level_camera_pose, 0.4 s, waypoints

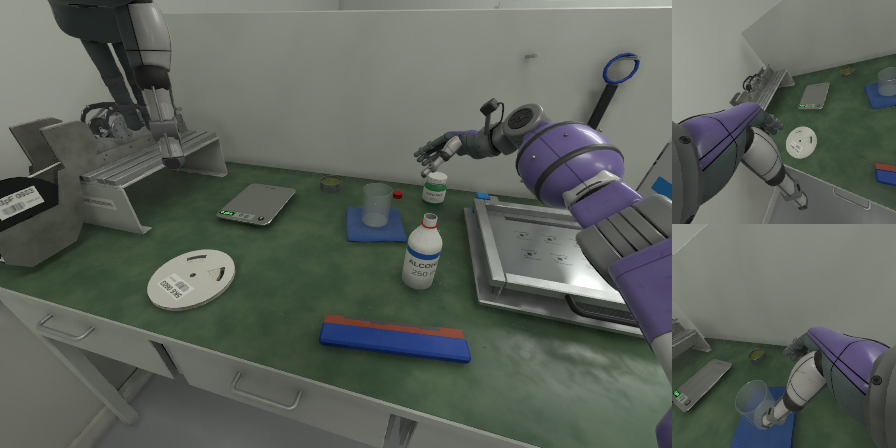R 210 273 649, -75 66 8, 10 0 99, 93, tips 15 -7 124, 21 101 125, 4 100 126, -13 101 122. L -155 80 261, 0 100 0, 49 0 -87, 96, tips 15 12 123, 21 -106 124, 4 -106 125, -13 -107 122. Camera 465, 0 57 82, 100 0 0
R552568412425566508510500599093t500500500i500500500m500500500r500500500 L461520315500600500549500413096t500500500i500500500m500500500r500500500

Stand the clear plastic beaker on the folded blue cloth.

done
